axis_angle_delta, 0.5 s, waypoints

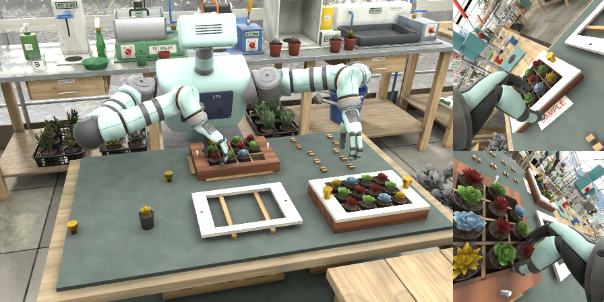R 422 -19 64, 1 0 -100, 70 71 0, 53, tips 13 6 105, 18 72 106, 3 72 106. L 580 335 131, 0 0 -100, -100 0 0, 50, tips 13 -8 105, 18 -71 106, 4 -70 106. Base. Camera 1497 -203 699, -85 17 -49, 20 98 0

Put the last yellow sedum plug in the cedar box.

right position: 3.4 -3.2 5.5; rotation: -0.22 -0.38 -0.90 0.1; gripper: 5.9; thumb: 0.0 -0.3 0.0; index: 0.0 0.3 0.0; middle: 0.0 0.4 0.0
left position: 0.0 0.0 0.0; rotation: 0.63 -0.78 0.00 0.3; gripper: 5.0; thumb: 0.0 0.0 0.0; middle: 0.0 0.0 0.0
base: 0.0 0.0 0.0
